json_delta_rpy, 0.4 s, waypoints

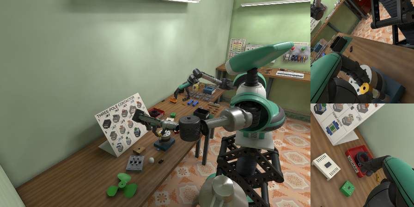R 492 -170 1008, 1 0 -100, 94 34 0, 88, tips 15 -5 125, 24 98 125, 7 98 126, -10 40 66, -21 39 59. L 507 232 917, -3 -19 -98, 62 77 -16, 15, tips 18 -31 124, 24 -60 125, 9 -61 126, -10 -43 56, -22 -42 51. Base. Camera 112 1028 1578, 42 -79 -44, -89 -45 -4

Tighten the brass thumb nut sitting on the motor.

{"right": {"position": {"x": 0.6, "y": 0.3, "z": -0.2}, "thumb": {"thumb_x": -0.4, "thumb_y": -0.8, "thumb_z": 0.1}, "middle": {"middle_x": 0.0, "middle_y": -0.2, "middle_z": 0.0}, "ring": {"ring_x": 0.0, "ring_y": 0.0, "ring_z": 0.1}, "little": {"little_x": 0.5, "little_y": 0.3, "little_z": -0.9}}, "left": {"position": {"x": 0.7, "y": 0.4, "z": -1.2}, "rotation": {"roll": -0.3, "pitch": -3.7, "yaw": -19.9}, "grip": 0.01, "thumb": {"thumb_x": -5.0, "thumb_y": -24.0, "thumb_z": -9.0}, "index": {"index_x": -2.9, "index_y": 15.4, "index_z": -5.9}, "middle": {"middle_x": -4.0, "middle_y": 18.0, "middle_z": -10.0}, "ring": {"ring_x": -0.1, "ring_y": -0.2, "ring_z": -0.2}, "little": {"little_x": 0.4, "little_y": 0.2, "little_z": 0.5}}, "base": {"forward": 0.0, "left": 0.1, "turn_left": 0.0}}
